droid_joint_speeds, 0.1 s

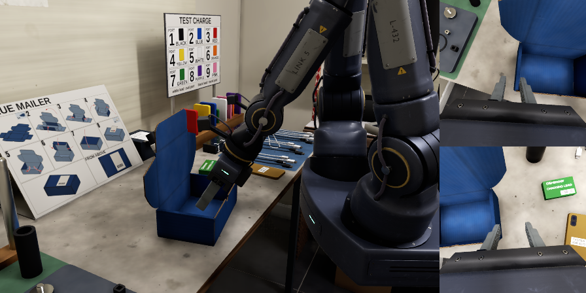R joints -77 38 -65 144 31 0 5, 350 -168 107, 45 -13 -88, -30 -95 -2, 51. L joints -58 32 -44 133 9 -2 -5, 415 96 119, 50 -12 -86, -23 -97 0, 28. Torso joints 470. Base. Camera 381 771 469, 1 -95 -33, -100 -1 1

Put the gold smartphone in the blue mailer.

[0.05, -0.47, -1.05, 0.01, -0.50, 0.78, -0.40, 0.39, -1.02, -0.48, -1.29, 0.03, -0.36, 1.08, 0.04, 0.75, 0.000, 0.000, 0.000, 0.00]
